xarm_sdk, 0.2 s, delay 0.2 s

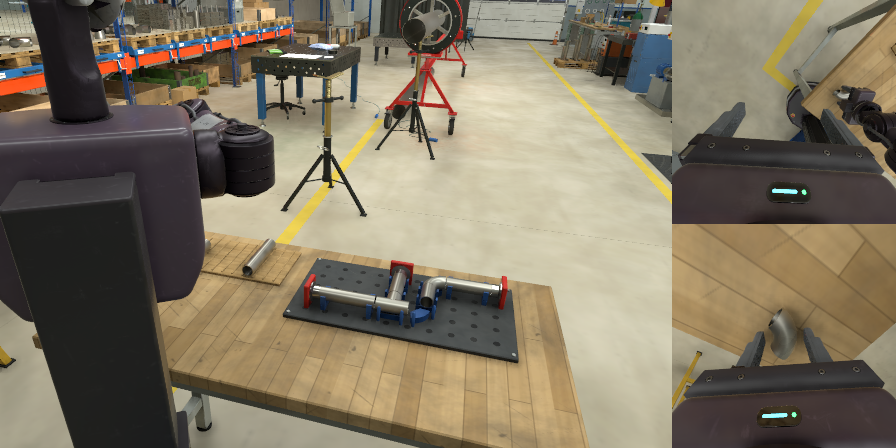R 385 92 26, 0 0 -100, -100 -5 0, 56. L 441 328 309, 0 0 -100, 0 -100 0, 110. Base. Camera -690 -119 713, 85 -30 -44, -32 -95 3
right.set_servo_cartesian([385.4, 91.6, 25.9, 179.7, -0.1, -87.4])
right.set_gripper_position(430)
left.set_servo_cartesian([441.1, 327.6, 308.7, 180.0, 0.1, 0.0])
left.set_gripper_position(850)
base.move(0.0, 0.0, 0.0)

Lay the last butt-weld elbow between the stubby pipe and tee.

right.set_servo_cartesian([385.3, 91.3, 17.3, 179.8, -0.1, -87.4])
right.set_gripper_position(175)
left.set_servo_cartesian([440.9, 327.4, 308.8, 180.1, 0.1, 0.0])
base.move(0.0, -0.1, 0.0)
